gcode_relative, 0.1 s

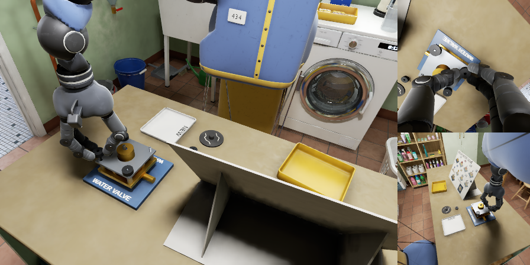R 759 -203 108, 0 0 -100, 42 -91 0, 14, tips 0 -19 176, 15 18 177, -15 18 177. Camera 1090 160 552, -71 -25 -66, -36 93 3

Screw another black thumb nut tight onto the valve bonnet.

G91 G1 X-0.3 Y0.0 Z-2.7 A0.0 B0.0 C0.0 S0.0
